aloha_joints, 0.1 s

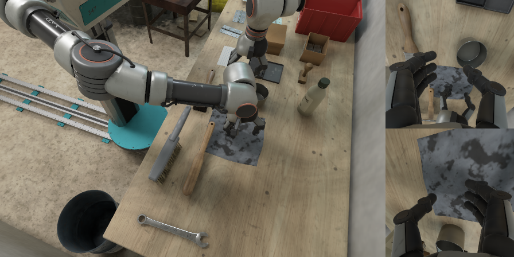R joints 85 13 -103 48 -89 63 19, 737 -88 44, 23 7 -97, -93 -28 -24, 51, tips 0 -34 145, 23 35 147, 0 35 147, -23 35 147. L joints 93 15 -100 61 -82 84 63, 640 68 135, -1 0 -100, 96 29 -2, 48, tips 0 34 145, 23 -32 147, 0 -32 147, -23 -32 147. Torso joints 768. Base. Camera 810 -503 709, -29 42 -86, 83 55 -1
[1.624, 0.260, -1.742, 1.067, -1.435, 1.466, 1.092, 0.38, 0.000, 0.034, 0.145, 0.023, -0.032, 0.147, 0.000, -0.032, 0.147, -0.023, -0.032, 0.147, 1.491, 0.228, -1.800, 0.839, -1.546, 1.101, 0.339, 0.40, 0.000, -0.034, 0.145, 0.023, 0.035, 0.147, 0.000, 0.035, 0.147, -0.023, 0.035, 0.147, 0.768, 0.000, 0.000, 0.000]

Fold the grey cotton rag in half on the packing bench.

[1.593, 0.191, -1.747, 0.968, -1.443, 1.448, 1.064, 0.38, 0.000, 0.034, 0.145, 0.023, -0.031, 0.147, 0.000, -0.031, 0.147, -0.023, -0.031, 0.147, 1.501, 0.203, -1.782, 0.727, -1.487, 1.210, 0.233, 0.39, 0.000, -0.034, 0.145, 0.023, 0.033, 0.147, 0.000, 0.033, 0.147, -0.023, 0.033, 0.147, 0.768, 0.000, 0.000, 0.000]
